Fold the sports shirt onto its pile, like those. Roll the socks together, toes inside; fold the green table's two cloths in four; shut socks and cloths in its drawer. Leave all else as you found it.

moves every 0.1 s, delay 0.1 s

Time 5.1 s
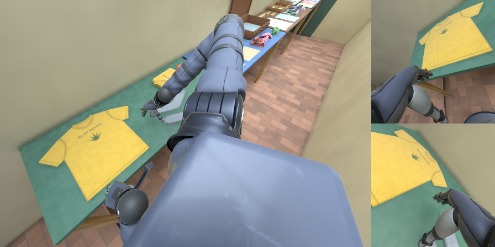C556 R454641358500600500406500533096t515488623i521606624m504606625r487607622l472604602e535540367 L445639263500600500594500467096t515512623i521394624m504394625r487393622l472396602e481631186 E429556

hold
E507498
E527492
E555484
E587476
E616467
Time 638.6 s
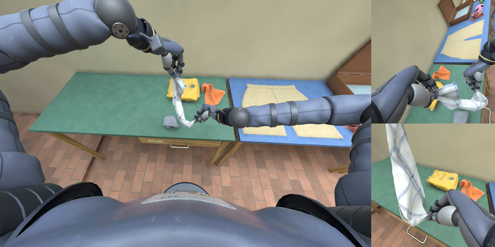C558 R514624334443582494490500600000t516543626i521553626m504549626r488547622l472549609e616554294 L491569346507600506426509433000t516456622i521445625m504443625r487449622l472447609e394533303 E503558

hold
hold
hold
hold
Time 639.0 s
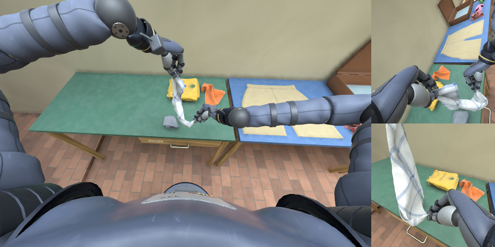C558 R514624334443582494490500600000t516543626i521553626m504549626r488547622l472549609e616554294 L491569346507600506426509433000t516456622i521445625m504443625r487449622l472447609e394533303 E503558

hold
hold
hold
hold
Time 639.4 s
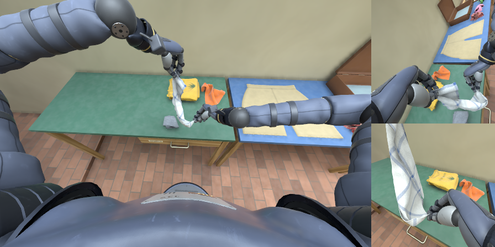C558 R514624334443582494490500600000t516543626i521553626m504549626r488547622l472549609e616554294 L491569346507600506426509433000t516456622i521445625m504443625r487449622l472447609e394533303 E503558

hold
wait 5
R503490500501500497500 L494506498499498499500
R507480501501499494500 L488513496498495498500
R508475501501499492500 L485516495497494497500
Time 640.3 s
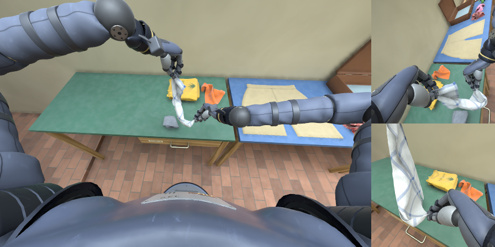C558 R515622334445583495490500600000t516543626i521553626m504549626r488547622l472549609e615552294 L490571346507600505428509431000t516456622i521445625m504443625r487449622l472447609e392533303 E503558

R508476501501499492500e497464501 L484515495497495497500
R508476501501499492500e496465500 L485515496498495497500
R509476501500499492500 L486516496498494497500
R509476501500499492500 L486516496497494497500
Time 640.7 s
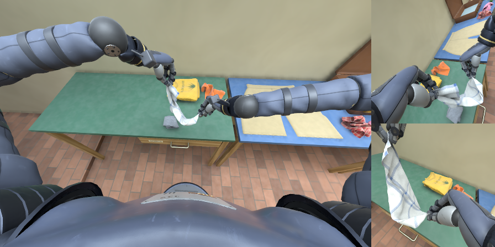C558 R519612334455589495489499599000t516543626i521553626m504549626r488547622l472549609e615538294 L484578344512599502434510425000t516456622i521445625m504443625r487449622l472447609e387538298 E503558

R509476502501499492500 L486515496497495497500
R508476501501499492500 L485515496497495497500
R508476501501500492500 L485516495497494497500
R508476501501499492500e499482492 L485516495498494497500
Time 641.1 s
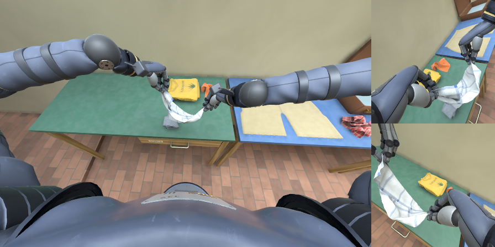C558 R523602335466594496488500599000t516543626i521553626m504549626r488547622l472549609e614526291 L478585342516599499441509420000t516456622i521445625m504443625r487449622l472447609e381542293 E503558

R507476502500499492500e499484493 L487516496498494497500
R500476502500499492500e491479498 L493517497496493496500
R492476503501500492500e483475504 L499520497495492495500
R487477503501500493500e479476505 L501522498495492495500
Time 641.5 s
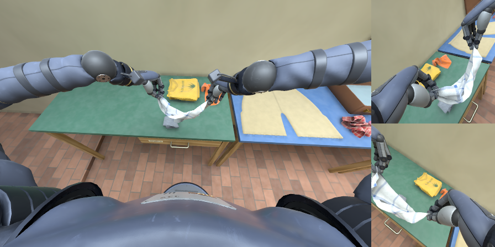C558 R525592336477597497487500599000t516543626i521553626m504549626r488547622l472549609e612517289 L474592340522598497450508414000t516456622i521445625m504443625r487449622l472447609e377546288 E503558

R486477504501500493500e479476504 L500522499495491495500
R487476503501500493500 L500521498495491494500
R488475503501500493500 L501520497496491494500
R488477502501500493500 L502521497496491495500
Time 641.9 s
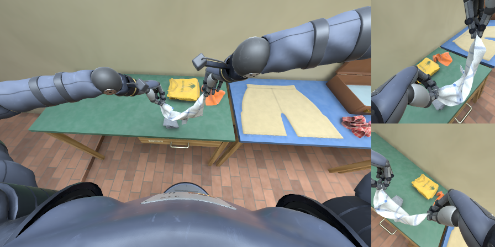C558 R520581337487599498487500599000t516544626i521553626m504548626r488547622l472549609e604507290 L475601339531595493462505408000t516456622i521445625m504443625r487449622l472447609e377550287 E503558

R487477502501500493500 L502521498495491495500
R487476503501500493500 L501521498495491494500
R488478503501500493500e479482498 L501520498496491495500e500508498
R493486501e486488498 L500512498497494497500
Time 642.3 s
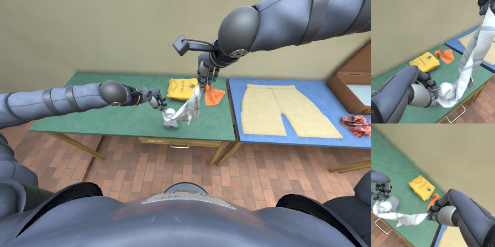C558 R515571339497600500487500599000t516544626i521553626m504548626r488547622l472549609e595500291 L475610338539592491475501403000t516456622i521445625m504443625r487449622l472447609e377556286 E503558

R498495500 L501504499
L501500500500500500500
hold
hold
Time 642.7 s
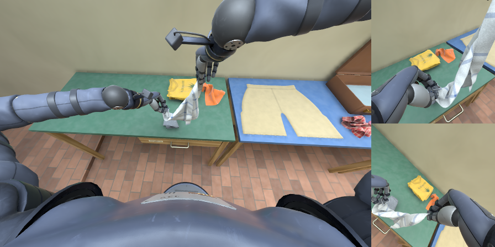C558 R514569339500600500487500599000t516544626i521553626m504548626r488547622l472549609e591497291 L476612338541591491478500402000t516456622i521445625m504443625r487449622l472447609e377557286 E503558

hold
R498500499
hold
hold
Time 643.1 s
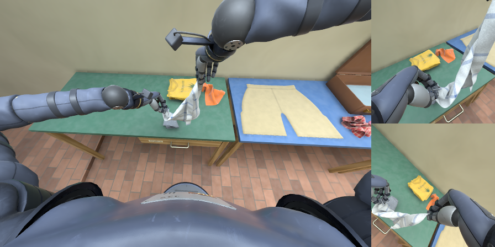C558 R514569339500600500487500599000t516544626i521553626m504548626r488547622l472549609e592497291 L476612338541591491478500402000t516456622i521445625m504443625r487449622l472447609e377556286 E503558

hold
hold
hold
hold
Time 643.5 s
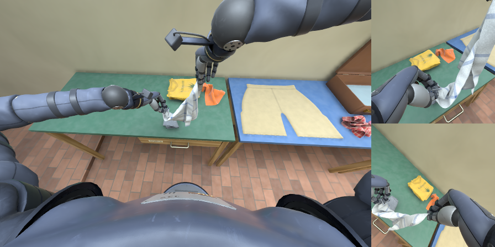C558 R514569339500600500487500599000t516544626i521553626m504548626r488547622l472549609e591497291 L476612338541591491478500402000t516456622i521445625m504443625r487449622l472447609e377556286 E503558

hold
hold
hold
hold
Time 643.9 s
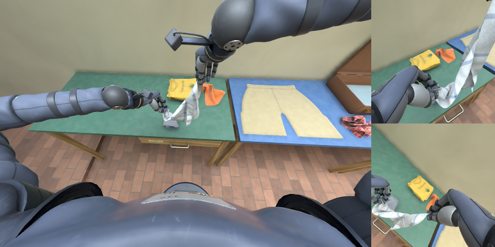C558 R514569339500600500487500599000t516544626i521553626m504548626r488547622l472549609e591497291 L476612338541591491478500402000t516456622i521445625m504443625r487449622l472447609e377556286 E503558

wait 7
Lt500493497m500503499
Lt500499500i500502499m500501500r500497500l500497500
Lt499506501i500498500m500499500r500493500l500493500
Lt499508502i500496500m500498500r500492500
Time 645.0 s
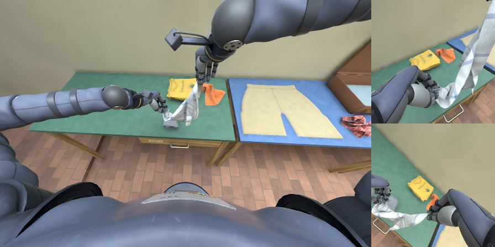C558 R514569339500600500487500599000t516544626i521553626m504548626r488547622l472549609e591497291 L476612338541591491478500402000t516457623i521445625m504443625r487447622l472445609e377556286 E503558

Lt499509501i500496500l500495500
Lt499505501
L499500500t500504500i500496500m500497500r500497500l500496500
hold
